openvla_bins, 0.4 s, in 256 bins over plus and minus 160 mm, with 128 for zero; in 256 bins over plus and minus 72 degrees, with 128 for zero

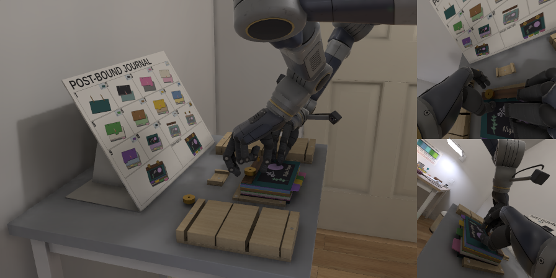R 162 45 915, -31 88 -35, -35 -45 -82, 10, tips 15 35 123, 24 61 125, 6 61 126, -10 40 66, -21 39 60. L 90 62 863, 3 94 35, 100 -4 3, 42, tips 15 -18 124, 24 -75 126, 6 -75 126, -10 -40 66, -21 -39 60. Base. Camera 414, -3 -94 -34

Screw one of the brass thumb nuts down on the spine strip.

128 128 128 128 128 128 101 128 129 129 128 128 128 128 128 128 128 128 128 128 128 128 129 128 128 127 124 127 111 128 128 128 128 128 128 128 128 128 128 128 128 128 128 128 128 128 128
